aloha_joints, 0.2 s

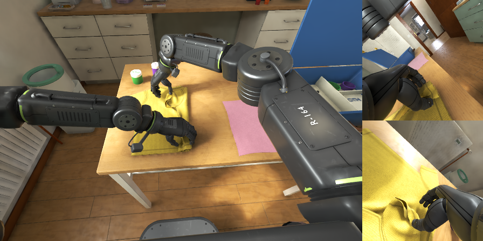R joints 94 2 -107 45 119 -65 -48, 612 27 33, 0 -27 -96, 8 96 -27, 38, tips 12 14 104, 18 65 106, 3 65 105, -10 65 102, -23 67 92. L joints 95 38 -112 122 96 -20 -16, 375 -32 30, 0 -27 -96, 0 96 -27, 35, tips 12 -15 104, 17 -63 105, 3 -63 105, -10 -64 102, -23 -66 92. Torso joints 596. Base. Camera 130 -5 460, 62 -5 -79, -8 -100 0
[1.657, 0.669, -1.949, 2.133, 1.679, -0.356, -0.275, 0.44, 0.012, -0.015, 0.104, 0.017, -0.063, 0.105, 0.003, -0.063, 0.105, -0.010, -0.064, 0.102, -0.023, -0.066, 0.092, 1.639, 0.033, -1.860, 0.793, 2.084, -1.130, -0.844, 0.47, 0.012, 0.014, 0.104, 0.018, 0.065, 0.106, 0.003, 0.065, 0.105, -0.010, 0.065, 0.102, -0.023, 0.067, 0.092, 0.596, 0.000, 0.000, 0.000]

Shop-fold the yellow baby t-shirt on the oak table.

[1.660, 0.669, -1.948, 2.133, 1.683, -0.361, -0.274, 0.45, 0.013, -0.015, 0.104, 0.017, -0.064, 0.105, 0.003, -0.063, 0.105, -0.010, -0.064, 0.102, -0.023, -0.066, 0.092, 1.650, 0.033, -1.877, 0.798, 2.111, -1.120, -0.847, 0.54, 0.012, 0.011, 0.104, 0.018, 0.067, 0.106, 0.003, 0.067, 0.105, -0.010, 0.068, 0.102, -0.023, 0.070, 0.092, 0.596, 0.000, 0.000, 0.000]
